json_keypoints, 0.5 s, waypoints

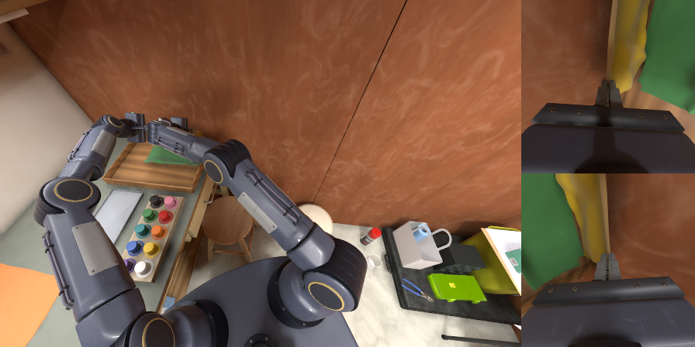R 756 40 118, 69 -35 -63, 56 -29 78, 2. L 839 198 119, 69 -36 -63, -55 29 -78, 2. Base. Camera 45 -24 674, 56 -21 -80, -34 -94 0
{"right": {"points": [672.4, 82.2, 193.7, 749.5, 42.8, 109.8, 761.9, 36.4, 127.1]}, "left": {"points": [756.2, 240.5, 194.0, 833.2, 200.7, 110.2, 845.5, 194.3, 127.6]}, "base": [0.0, 0.0, 0.000]}

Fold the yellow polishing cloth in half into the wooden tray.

{"right": {"points": [660.9, 85.6, 187.6, 730.6, 49.6, 96.3, 743.1, 43.3, 110.6]}, "left": {"points": [746.0, 248.8, 187.6, 815.9, 212.3, 96.6, 828.6, 205.8, 111.2]}}
